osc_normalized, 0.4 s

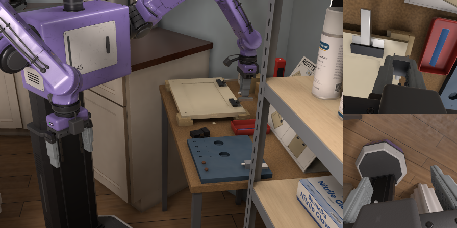R 341 -250 980, 0 0 -100, -1 -100 0, 94. L 350 574 908, 0 -1 -100, 77 -64 0, 23. Base. Camera 1145 -757 1548, -60 67 -44, 74 67 1

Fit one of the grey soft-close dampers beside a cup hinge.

[0.000, 0.000, 0.000, 0.000, 0.000, 0.000, -1.00, -0.153, 0.225, -0.185, 0.000, 0.000, 0.000, 0.99, 0.000, 0.000, 0.000]
